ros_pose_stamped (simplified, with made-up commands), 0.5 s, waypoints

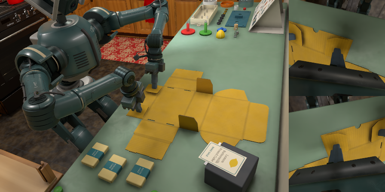R 390 -92 21, -1 27 -96, -2 96 27, 0. L 386 80 20, 1 -27 -96, -2 96 -27, 0. Base. Camera 817 -742 675, -41 68 -61, 90 43 -12
right_pose: {position: {x: 0.3897, y: -0.0919, z: 0.0206}, orientation: {x: 0.010, y: -0.991, z: -0.134, w: 0.002}}
right_gripper: {position: 0.0000}
left_pose: {position: {x: 0.3864, y: 0.0797, z: 0.0204}, orientation: {x: -0.010, y: 0.991, z: -0.135, w: 0.002}}
left_gripper: {position: 0.0000}
base: {forward: 0.0000, left: 0.0000, turn_left: 0.000}

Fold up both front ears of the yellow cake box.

right_pose: {position: {x: 0.3901, y: -0.1391, z: 0.0521}, orientation: {x: 0.009, y: -0.997, z: -0.074, w: 0.003}}
left_pose: {position: {x: 0.3860, y: 0.1268, z: 0.0517}, orientation: {x: -0.010, y: 0.997, z: -0.077, w: 0.001}}
left_gripper: {position: 0.0002}
base: {forward: 0.0001, left: -0.0001, turn_left: 0.000}
